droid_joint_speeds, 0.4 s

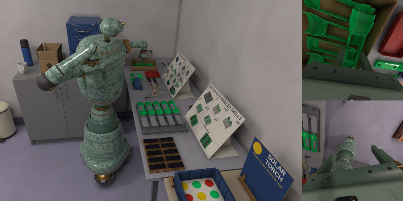R joints 119 93 -63 140 -127 164 -173, 237 -363 317, 1 1 -100, -43 -90 -1, 110. L joints 118 143 -104 96 114 -109 25, 54 665 55, 5 -5 -100, 57 -82 7, 41. Torso joints 297. Base. Camera 965 -1279 895, -33 80 -51, 91 41 6

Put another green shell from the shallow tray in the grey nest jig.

[0.00, 0.00, -0.01, 0.00, 0.01, -0.01, 0.01, 0.00, -0.31, -0.05, 0.29, 0.41, 0.33, -0.15, 0.30, 0.68, 0.001, 0.000, 0.000, 0.000]
